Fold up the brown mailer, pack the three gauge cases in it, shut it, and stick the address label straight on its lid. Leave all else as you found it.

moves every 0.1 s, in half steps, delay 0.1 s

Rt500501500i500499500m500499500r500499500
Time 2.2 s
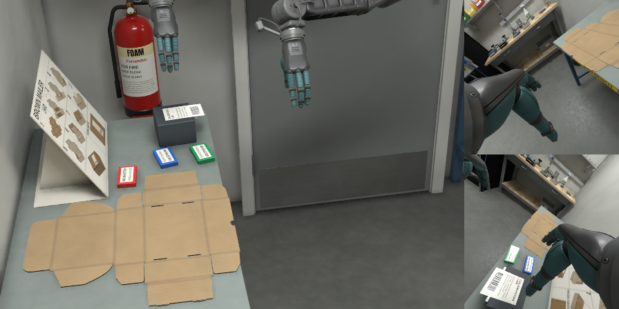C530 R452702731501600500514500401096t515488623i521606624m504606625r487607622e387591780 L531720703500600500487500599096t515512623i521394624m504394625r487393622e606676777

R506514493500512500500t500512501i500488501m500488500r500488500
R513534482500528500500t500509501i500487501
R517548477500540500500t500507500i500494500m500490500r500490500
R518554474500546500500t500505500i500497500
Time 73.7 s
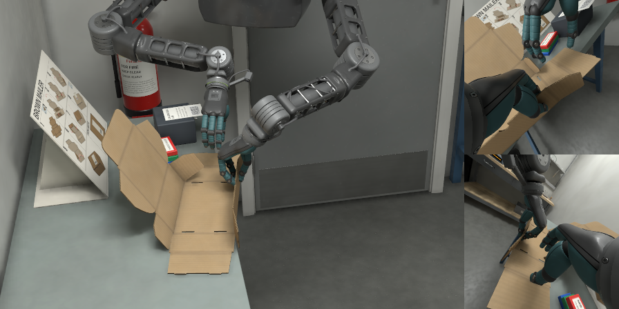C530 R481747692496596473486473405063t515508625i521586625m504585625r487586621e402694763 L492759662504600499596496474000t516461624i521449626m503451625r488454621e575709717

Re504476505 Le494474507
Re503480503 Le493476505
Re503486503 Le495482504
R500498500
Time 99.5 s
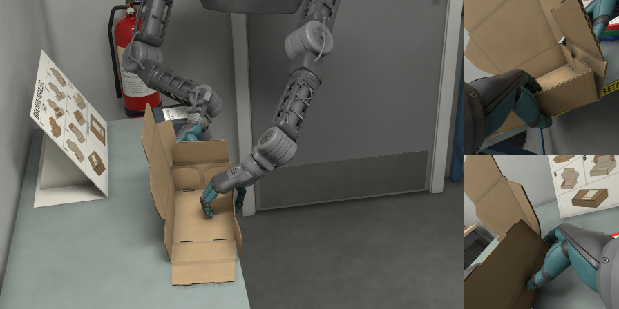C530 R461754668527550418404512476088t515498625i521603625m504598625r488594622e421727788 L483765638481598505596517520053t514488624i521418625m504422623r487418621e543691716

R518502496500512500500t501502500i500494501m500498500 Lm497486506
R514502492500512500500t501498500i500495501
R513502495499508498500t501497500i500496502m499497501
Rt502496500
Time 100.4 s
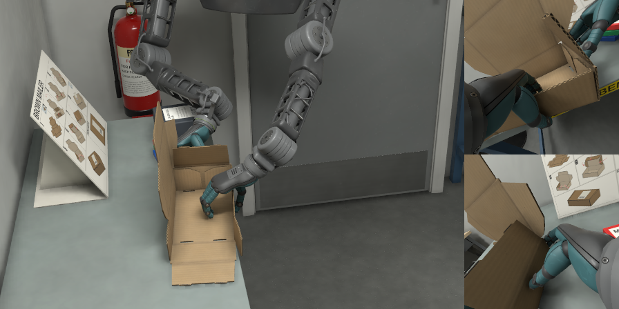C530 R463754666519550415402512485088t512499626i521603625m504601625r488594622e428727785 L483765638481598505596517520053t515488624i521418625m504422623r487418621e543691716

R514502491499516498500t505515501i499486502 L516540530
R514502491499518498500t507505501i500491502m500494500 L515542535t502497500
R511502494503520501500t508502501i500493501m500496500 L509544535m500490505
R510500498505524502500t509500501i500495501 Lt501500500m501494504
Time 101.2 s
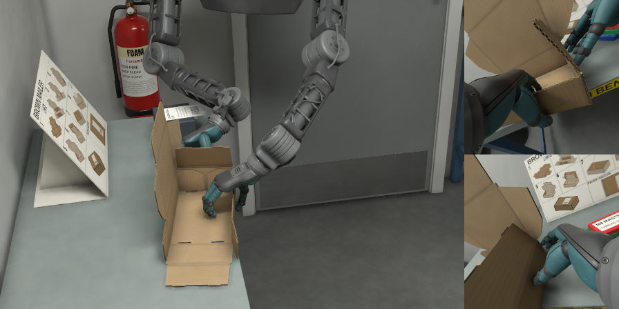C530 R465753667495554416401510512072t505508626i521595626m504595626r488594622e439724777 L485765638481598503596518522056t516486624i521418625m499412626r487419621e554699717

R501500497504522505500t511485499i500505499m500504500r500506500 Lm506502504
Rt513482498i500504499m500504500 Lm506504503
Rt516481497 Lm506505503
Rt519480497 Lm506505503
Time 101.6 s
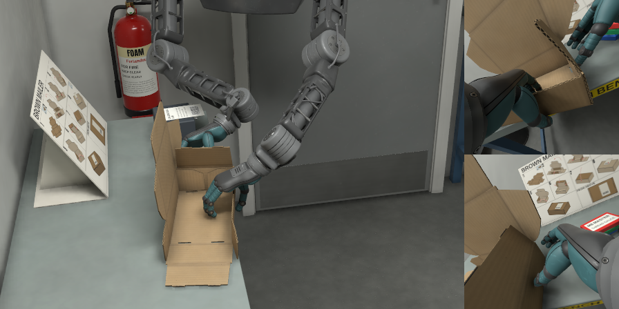C530 R464753668486557419403506522079t504505625i521599625m504599626r488599622e443720772 L485765638481598503596518523057t515487625i521418625m501413626r487419621e554699717

Rt521480497 Lm506506503
Rt522480496 Lm506506502
Rt523480496 Lm507507502
Rt525483495 Lm506508502
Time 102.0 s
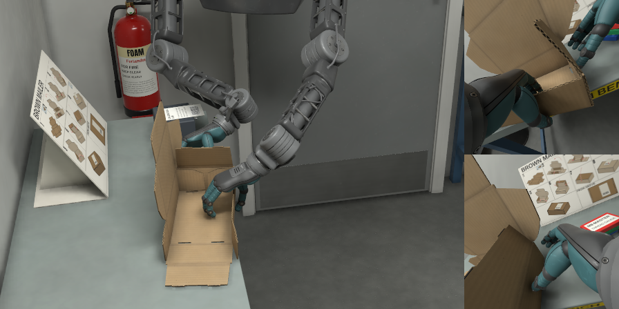C530 R464754668485557419403506522089t507496624i521599625m504599626r488599622e443720773 L484765638481598503596518523057t515488624i521418625m503415626r487419621e554699717

Rt526486496 Lt500497500i500502500m502503500r500504500
Rt527490496 Lt501491500i500505500m500504500
Rt526494497 Lt502486499i500507500m500505500
Rt525497498 Lt502485498i500508499m501507501
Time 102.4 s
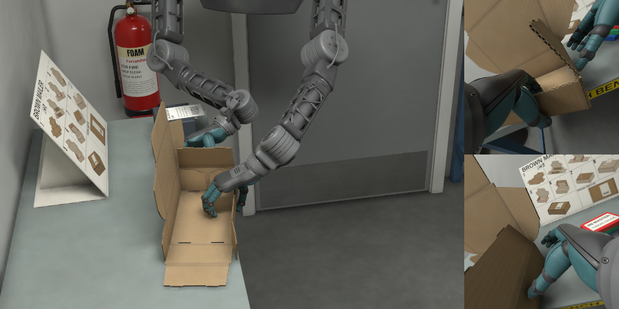C530 R464754668486557419402505521096t511486622i521599625m504599626r488599622e443720772 L484765639481598503596518522055t514487625i521419625m503414624r487421621e554699717

R501500502500500500500t524500499 L501502502500500500500
Rt523502500
Rt511506501 Lt503488498i500507500m500508500r500504500
Rt504506501 Lt501492499i500506500m500507500r500506500
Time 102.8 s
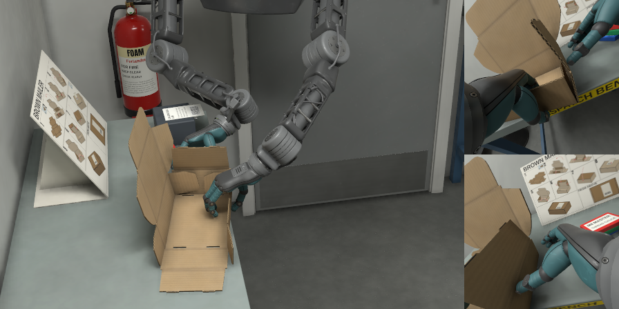C530 R465755668487557419402505519096t532485621i521599625m504599626r488599622e442721773 L485765639479598502595520523038t515475623i521427624m504419625r487422621e554699718

Rt500506501 Lt501492499m500507500r500506500
Rt498505501 Li500503500m500507500r500505500
Rt493504502 Lt501497500i500501500r500504500
Rt493503502 L502508506t501500500i500499500m500506500
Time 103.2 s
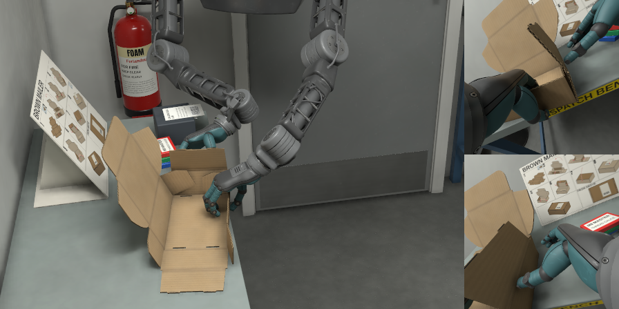C530 R465754668486557419402505521092t533492623i521599625m504599626r488599622e443720773 L484765639480598503596519522031t515473623i521433625m504422625r487430621e554699717

R500500494499504498500t491503501 L506526517507502491500t500501500i500498500
R499496485497510499500t492502501e516482479 L512544527511502483500t500501500i500497500m500504500
R500496487t492502500e512482481 L514548531511502485500r500501500
Rt493502500 L516550530508502488500t501500500i500498501
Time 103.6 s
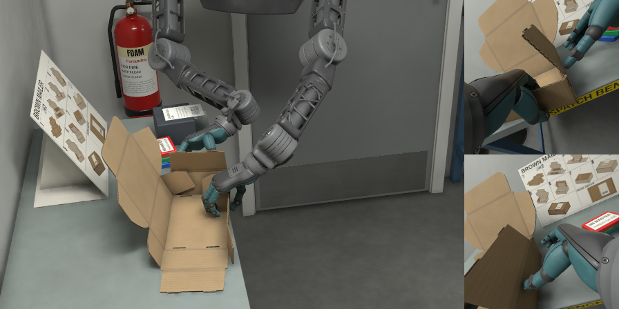C530 R464753665483556419403506524090t519494624i521599625m504599626r488599622e444719771 L484765639483599505596515522033t515475624i521432624m503422624r487432621e553698717

Lt501501500
Rt497501500
Lt500505501i501494502m501501502r500497501
Lt500510500i501488501m501496501r501486501
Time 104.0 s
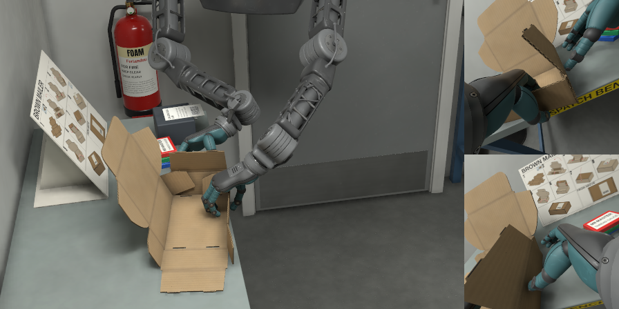C530 R464753665483556419403506524089t513495624i521599625m504599626r488599622e445718770 L484765639483599505596515522034t515476624i520432624m503423624r487432621e553698717

Rt501500501 Lt500509500
Rt502499501 Lt500507500i500487501m501498502r500487500
Rt503499500 Li500488501r500490500
R500502511t503498500 Lt500493500i500500502m501503503r500503500
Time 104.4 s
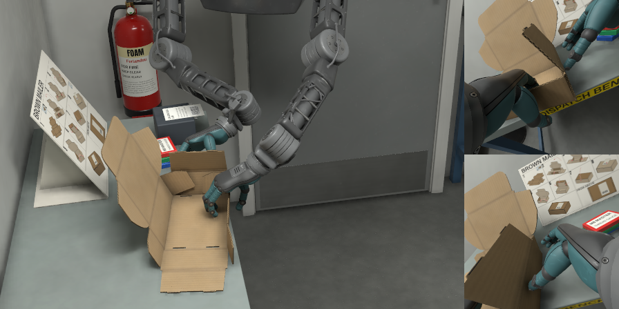C530 R465753665483556419403506525088t512496625i521599625m504599626r488599622e445718770 L485765639483598505596515522050t515487624i521426624m503417623r488418621e554698717

R508498533505502502500t504498500e489498498 Lt500493500i500501502m501503502r500504500
R517496558509502507500e475494497 Li500502501m501503502r500505500
R522496569512502510500t503499500e479500501 L509544531t500496500i500502501m501503502r500505500
R522498569512502508500 L511538530m501503502
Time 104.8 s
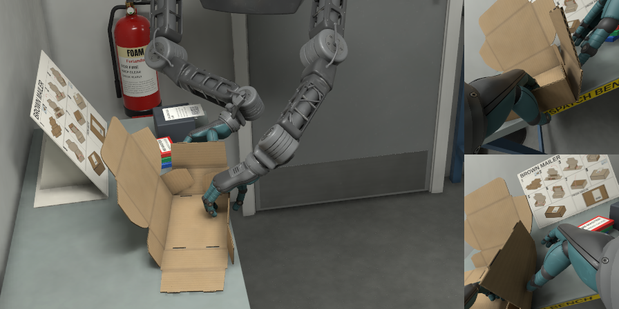C530 R467752672480558421403502525090t515494625i521599625m504599626r488599622e442717770 L484765639483598505596516522040t515480624i521430624m503421623r488422621e553698717

R520500559511500507500t500500499 L511522530t500497500i501501501r500505500
R511502547510500505500t499500500 L511506528t500496500i501503501m501504501r500505500
R506502538508500505500 L509496518505506490500i501504500m501504501r500505500
R504500528506498504500t499500500e497512516 L506486504500508489500t500496500i500505500m501504501r500504500
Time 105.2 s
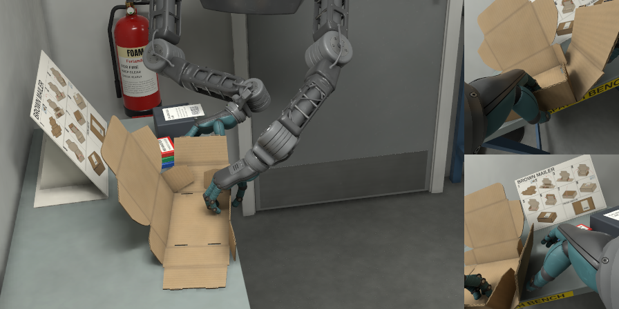C530 R470752683477563426403495525091t516494625i521599625m504599626r488599622e440720772 L485764642486599507597512521035t515476624i521431626m503422625r488429621e556700717

R505498524506498504500e501514519 L504480494495512487500t500496500i500505500m501505500r500504500
R505500526506498504500e503514518 L503480490492516486500i500505500m500505500r500504500
R503500520505498502500e502512516 L503486490492518486500t500496500i500505500m500505500r500504500
R501502515503500503500e503510514 L502488493493516488500t500496500i500505500m500505500r500504500
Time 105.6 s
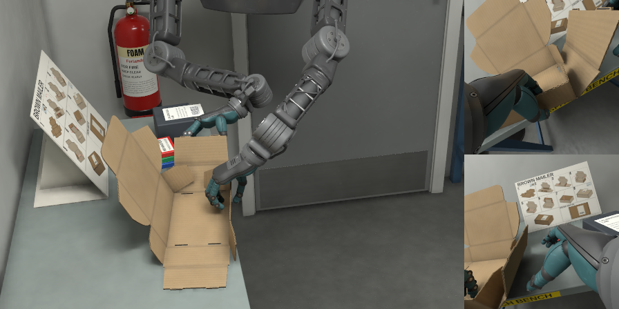C530 R471751688477565428403491524090t515494625i521599625m504599626r488599622e440722775 L487761641495600505599505513026t515472624i521437625m504427625r488433621e554696716

Re503506507 L502492495495510491500t500496500i500505500m500505500r500504500
R503502503500500500500 Lt500496500i500506500m500505500r500504500
Lt500496500i500506500m500505500r500504500
Lt500496500i500506500m500505500r500504500
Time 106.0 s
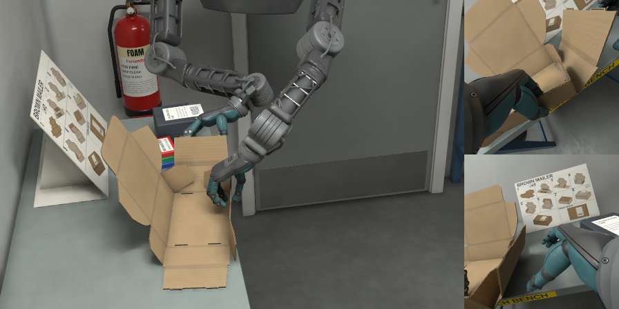C530 R471751690476566429403490523090t515494625i521599625m504599626r488599622e440724777 L487759640501600501600499505013t516467624i521444626m504434625r488439621e550692714

Lt499496500m500505500r500504500
Lt499496500m500505500r500505500
Lt499500500m500505500r500505500
L501502504t500501500m500505500r500505500
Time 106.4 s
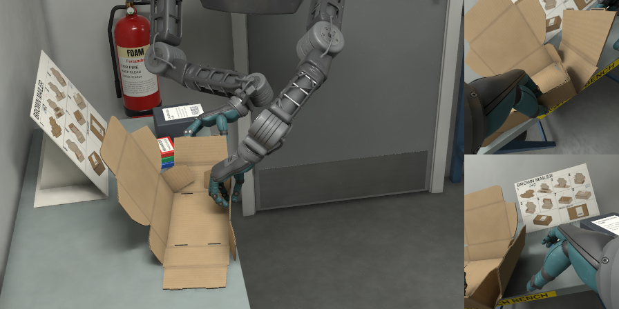C530 R471751690476566429403490523090t515494625i521599625m504599626r488599622e440724777 L487759640501600501600499505005t515464625i521448626m504440625r488444621e550692715

L504502516500502500500m500505500
R500500500 L509500529m500505500
L512500536t500497499i500502499r500502500
L512500538t502482494i499511496m500503498r500505500
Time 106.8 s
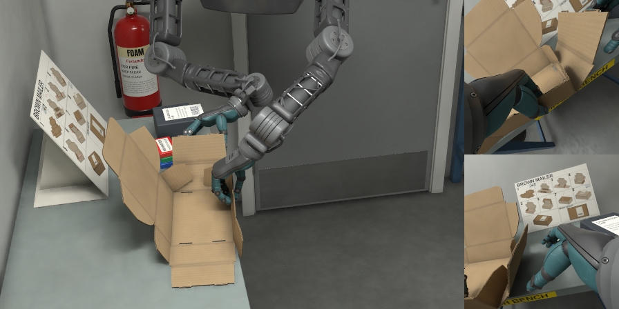C530 R471751690476566429403490523090t515494624i521599625m504599626r488599622e440724777 L488759644501600501600499504003t515465625i521448626m504447626r488449622e557696715

L510500537500502500500t504468485i498519491m500506495r500504500
L509500535t506459477i497527486m501509494r501507497
L507500523i497527485r501507496
Li497528485
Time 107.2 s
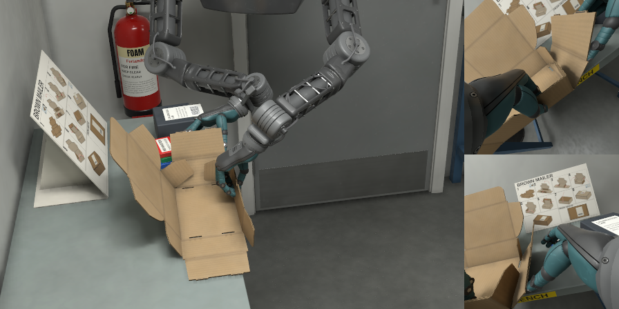C530 R471751690476566429403490523090t515494625i521599625m504599626r488599622e440724777 L490759652502600501600498503000t515461624i521449626m505450623r487452622e568701718

hold
Lm500507497
hold
L500502500
R499500498
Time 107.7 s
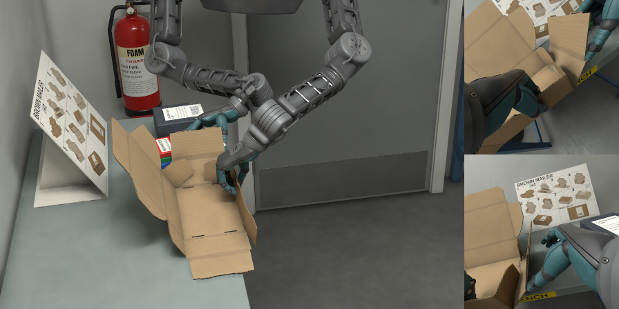C530 R471751690476566429403490523090t515494624i521599625m504599626r488599622e440724777 L490759652501600501600499503000t516461624i521449626m505450623r487453621e569702718

R500498494
R499498492
hold
hold
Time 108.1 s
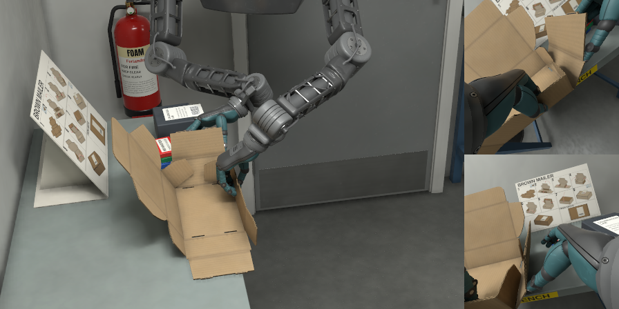C530 R471751689476566429403490523090t515494624i521599625m504599626r488599622e441724777 L490759652501600501600499503000t516461624i521449626m505450623r487453621e569702718

R500500500t501501500i500499500m500499500 Lt504462479i497526486m500506497
Rt500505500i500495500m500496500r500496500 Lt501481492i498513494m500503498r501503499
Lt500501500i500499500m500499500r500499500
Rt500506501i500497501m500499500 Lt500502500i501498500m500498500r500498500
Rt501518501i500490501m500494500 Lt500504500i501496500m500496500r500496499
Rt500501500i500499500m500500499 Lt500510500i500486500m500489501r500487500
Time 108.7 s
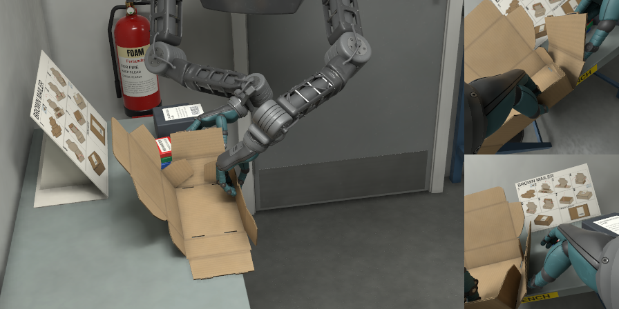C530 R471751689476566429403490523081t515499625i521594625m504596626r488596622e441724777 L490759652501600501600499503000t516463624i520447626m505449624r487452621e569702718

Rt500506500i500496500m500498500 Lt500523499i500472499m500479501r500477501
Rt500491499i500505499m500502500 Lt500523500i500478499m499476501r499474501
Ri500504499 Li500484499m499482501r501482500
Lm499489500r501488500
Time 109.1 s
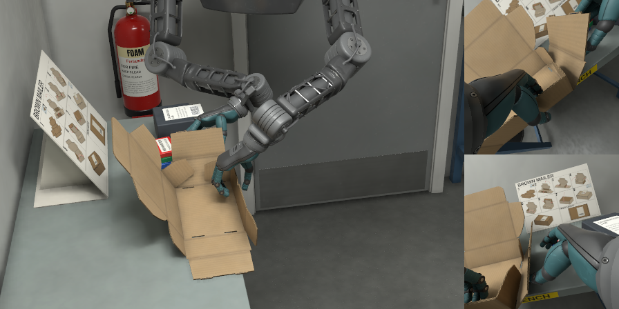C530 R471751689476566429403490523070t515507625i521590626m504594625r488595622e441724777 L490759652501600501600498503036t516480624i521426626m505432625r487433622e569702718

hold
hold
hold
L499500498502498499500t500499500
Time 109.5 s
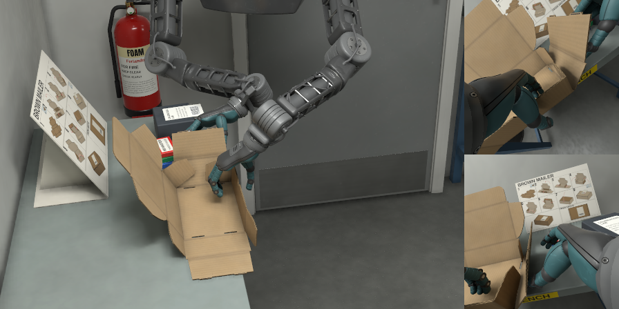C530 R471751689476566429403490523080t515500625i521594625m504595625r488595622e441724777 L490759652501600501600498503059t515490624i521416625m504417625r488417622e569702718

L499500496501496497500e498490494
R497500499500498500500 L496500491505486492500
R492502497499496498500e495506508 L493502481513470484500
R488502496499496496500e495512515 L489504476516462481500
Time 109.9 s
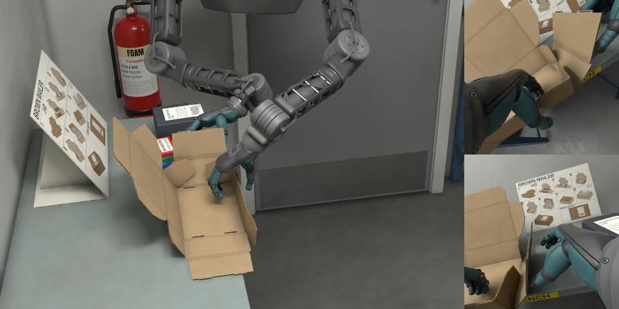C530 R471751689477566429403490522080t515500625i521594625m504595625r488595622e440723777 L490759651506600505599494511058t515490624i521416625m504417625r488417622e568700717

R488502496497496497500e493512515 L490508478514464482500
R490502495497496497500e490508512 L494516485508476486500
R487504494497496497500 L498526494502490495500
R487504494497494497500 L500530500
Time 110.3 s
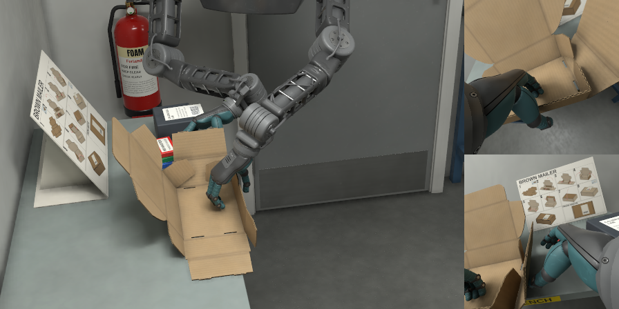C530 R468752687481565427402493520080t515500625i521594625m504595625r488595622e439726780 L489762647514598516593481532058t515490624i521416625m504417624r488417622e558696715

R488504496499494496500 L504534505m499497501r500498500
R490502497499496496500 L506540511m499495502
R491502499 L509548514502500495500i499496501m499493503r499493500
L510550515m499490503r499492501
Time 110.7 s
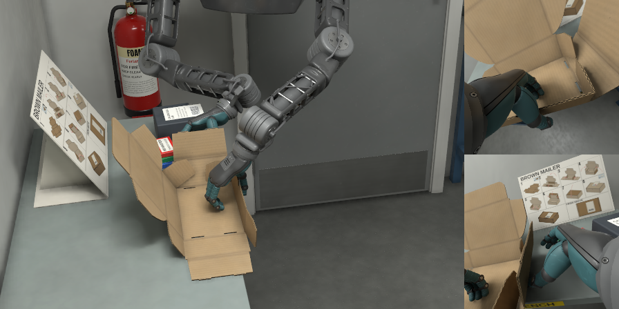C530 R466752686485564425401496516080t515500625i521594625m504595625r488595622e435726781 L487763646511598515593485532052t515490624i522422624m504424623r488422621e557696716

Li499492502m499488504r499490501
R500502504t500499499 Li499490502m499485504r499490501
R500502504500498500500 Li499488502m499483504r499489501
Lt499500500i499487501m499482503r499489501
